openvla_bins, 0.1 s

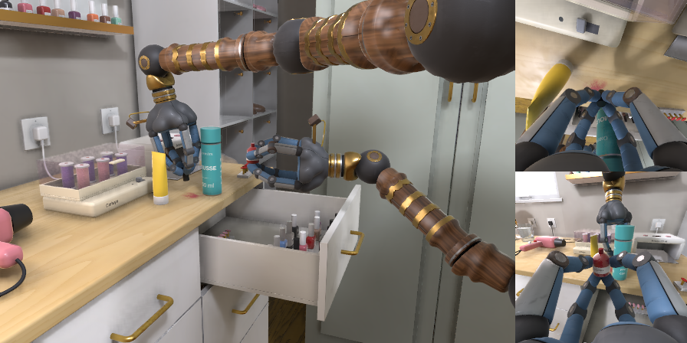R -7 -21 1040, -99 -3 15, 11 52 85, 22, tips 0 -32 178, 32 0 178, 1 10 178, -10 -1 178. L -197 -10 1124, 22 95 23, -59 -6 80, 11, tips 0 15 178, 15 0 179, 0 -15 178, -15 1 178. Camera 532, 0 -97 -24

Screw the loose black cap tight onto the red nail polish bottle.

128 128 128 128 128 128 10 128 128 128 128 128 128 128 128 128 128 128 128 126 115 124 128 128 128 0 128 128 128 128 128 128 128 128 128 128 128 128
